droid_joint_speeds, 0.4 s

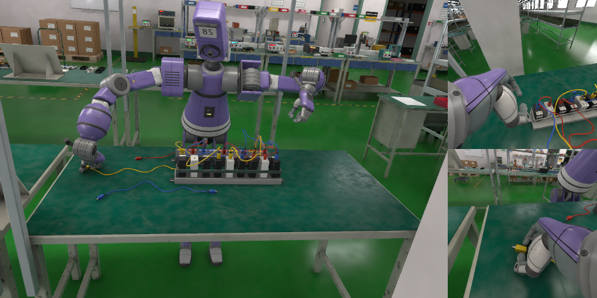R joints -57 133 22 55 -52 89 28, 353 -538 -3, -24 -42 -88, -87 49 0, 11, tips 18 29 106, 17 65 108, 6 44 74, -10 40 66. L joints 151 101 -102 127 96 -67 45, 408 315 262, 3 -46 -89, -99 -13 4, 9, tips 18 -30 106, 17 -65 108, 6 -43 74, -10 -40 66. Torso joints 411. Base. Camera 1668 -148 692, -90 13 -40, 11 99 7

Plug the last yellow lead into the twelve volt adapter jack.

[0.00, 0.00, 0.00, 0.00, 0.00, 0.00, 0.00, 0.98, 0.000, 0.009, 0.000, 0.003, -0.017, 0.000, 0.000, 0.000, 0.000, 0.000, 0.000, 0.000, 0.00, 0.00, 0.00, 0.00, 0.00, 0.00, 0.00, 0.90, 0.000, 0.000, 0.000, 0.000, 0.000, 0.000, 0.000, 0.000, 0.000, 0.000, 0.000, 0.000, 0.000, 0.000, 0.000, 0.000]
